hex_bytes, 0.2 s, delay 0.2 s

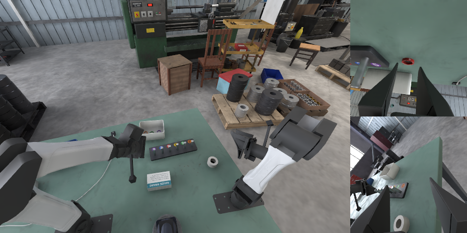R 291 520 437, -73 20 65, 65 53 55, 75. L -182 626 381, 5 79 62, -100 0 8, 38. Camera 1510, 0 69 73, 100 0 0

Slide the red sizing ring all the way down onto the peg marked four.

8008008008008008000007F47FA8068057F27FF7EF
